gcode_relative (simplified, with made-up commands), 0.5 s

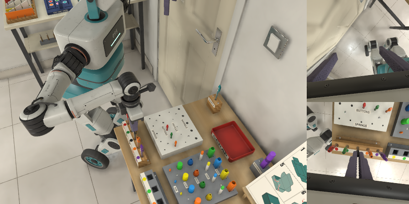R 360 -331 115, 0 0 -100, 66 -75 1, 6. L 315 307 285, 0 0 -100, 0 -100 0, 128. Base. Camera 618 -839 988, -20 59 -78, 95 33 0

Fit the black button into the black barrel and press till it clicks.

T1 G91 G1 X-0.3 Y0.1 Z3.0 A0.0 B0.0 C0.0 S0.3
